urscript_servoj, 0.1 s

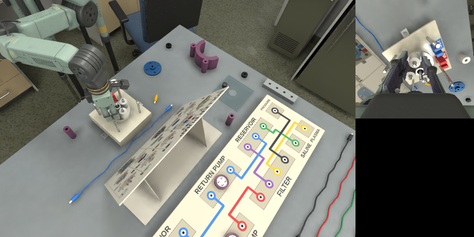R joints 77 109 -77 92 -70 101 -41, 681 -234 100, 0 0 -100, -87 49 0, 33. Torso joints 601. Base. Camera 1098 -389 783, -29 37 -88, 75 66 3
servoj([1.3380, 1.9016, -1.3517, 1.6067, -1.2234, 1.7600, -0.7149])
rq_move(184)
set_torso([0.601])
set_base([0.000, 0.000, 0.0000])

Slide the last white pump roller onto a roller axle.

servoj([1.3340, 1.9222, -1.3343, 1.5849, -1.2054, 1.7816, -0.7214])
